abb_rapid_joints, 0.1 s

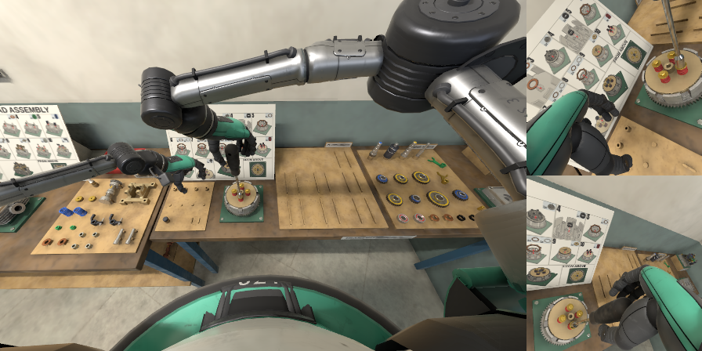R joints 103 1 -101 94 76 -106 134, 408 61 276, 0 -1 -100, 71 -70 1, 45, tips 15 17 124, 21 77 126, 4 77 126, -12 78 122, -28 80 110. L joints 63 70 -86 111 68 -37 10, 446 216 114, -1 0 -100, -80 60 1, 60, tips 15 -9 124, 23 -84 126, 6 -84 125, -10 -41 66, -21 -39 59. Torso joints 412. Base. Head -3 51. Camera 79 -4 597, 62 -3 -78, -5 -100 0
T_ROB_R: MoveAbsJ [102.9,1.1,-100.6,94.2,76.1,-106.2,133.9], vmax, fine, tool0;
T_ROB_R: g_MoveTo 45.2;
T_ROB_R: Set_thumb [14.8,16.8,124.4];
T_ROB_R: Set_index [21.0,76.8,125.8];
T_ROB_R: Set_middle [3.7,77.3,126.0];
T_ROB_R: Set_ring [-12.5,78.0,121.9];
T_ROB_R: Set_little [-28.0,80.0,109.6];
T_ROB_L: MoveAbsJ [62.9,69.7,-85.7,110.8,67.7,-37.2,9.8], vmax, fine, tool0;
T_ROB_L: g_MoveTo 60.0;
T_ROB_L: Set_thumb [14.9,-9.2,124.4];
T_ROB_L: Set_index [23.2,-84.3,125.8];
T_ROB_L: Set_middle [6.4,-84.1,125.0];
T_ROB_L: Set_ring [-9.6,-40.5,65.6];
T_ROB_L: Set_little [-21.5,-38.6,59.4];
Set_torso [412.2];
Set_base [0.0,0.0,0.0];
Set_head [-2.9,50.9];

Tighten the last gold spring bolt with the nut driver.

T_ROB_R: MoveAbsJ [104.8,10.7,-101.6,107.3,66.8,-91.5,111.6], vmax, fine, tool0;
T_ROB_R: g_MoveTo 45.5;
T_ROB_R: Set_thumb [15.0,16.5,124.4];
T_ROB_R: Set_index [20.8,76.6,125.8];
T_ROB_R: Set_middle [3.7,77.6,125.0];
T_ROB_R: Set_ring [-12.5,77.5,121.9];
T_ROB_R: Set_little [-28.0,79.6,109.6];
T_ROB_L: MoveAbsJ [63.0,69.7,-85.7,110.8,67.8,-37.3,9.8], vmax, fine, tool0;
T_ROB_L: g_MoveTo 60.1;
T_ROB_L: Set_thumb [15.0,-8.8,124.3];
T_ROB_L: Set_index [23.2,-84.4,125.7];
T_ROB_L: Set_middle [6.4,-83.9,125.1];
T_ROB_L: Set_ring [-9.6,-40.3,65.8];
T_ROB_L: Set_little [-21.4,-39.1,59.2];
Set_base [0.1,0.1,0.0];
Set_head [-3.0,50.8];
